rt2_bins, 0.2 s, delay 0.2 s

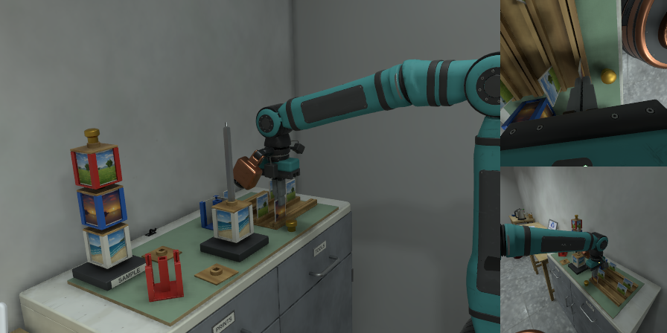R 564 -229 81, 0 0 -100, -93 37 0, 1. Camera 311 1012 520, 25 -93 -26, -97 -24 -6

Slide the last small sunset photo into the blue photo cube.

0 135 131 159 128 128 107 254
